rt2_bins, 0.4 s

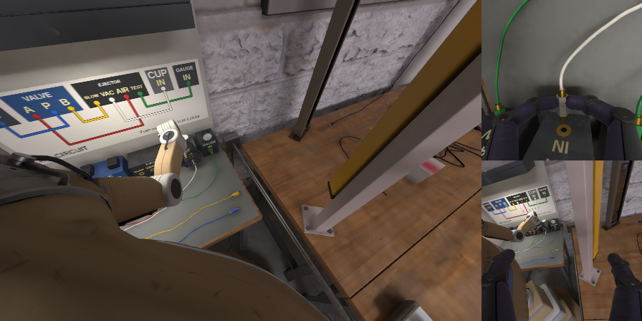R 241 -255 544, 45 78 -44, 76 -59 -27, 126, tips 0 -74 146, 0 74 147. L 415 464 37, 15 -12 -98, -79 58 -19, 8, tips 0 13 130, 0 -11 131. Base. Head 27 51. Camera 81 34 671, 56 29 -78, 45 -89 0

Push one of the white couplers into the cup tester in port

0 128 128 128 128 128 128 0 128 128 128 128 128 128 136 139 128 128 128 128 255 128 128 128 128 128 128 128 128 128 128 128
